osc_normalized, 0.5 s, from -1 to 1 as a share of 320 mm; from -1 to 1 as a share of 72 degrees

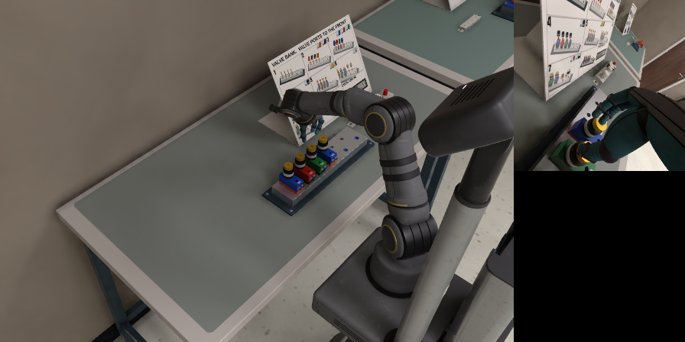R 501 -197 149, 1 0 -100, 3 -100 0, 38, tips 13 14 105, 20 64 105, 5 65 105. Base. Camera -177 755 1173, 48 -51 -71, -73 -68 0

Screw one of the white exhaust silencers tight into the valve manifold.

[0.202, -0.088, -0.111, 0.002, 0.010, 0.513, 0.07, 0.000, 0.000, 0.000, 0.000, 0.000, 0.000, 0.000, 0.000, 0.000, 0.000, 0.000, 0.000]
